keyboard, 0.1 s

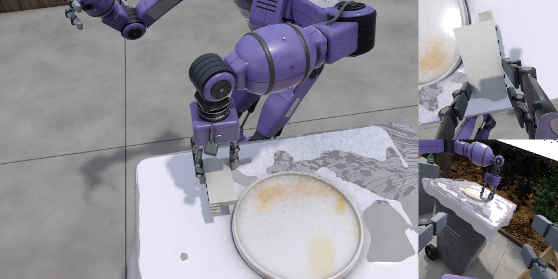R -322 584 1018, 55 15 -82, -80 -17 -57, 128. L -23 717 577, -1 100 0, -99 -1 -14, 61. Camera 1803, -4 74 67, 100 5 0

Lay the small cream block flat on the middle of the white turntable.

L> d22 s10 x4
